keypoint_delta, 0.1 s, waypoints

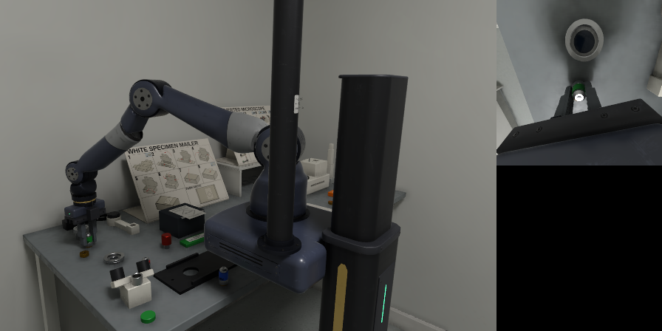R -497 480 1008, 0 100 0, 47 0 88, 24. Base. Camera 1265, 0 22 97, 100 -2 0

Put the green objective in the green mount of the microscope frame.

R523458519507499504494499498 B500500500
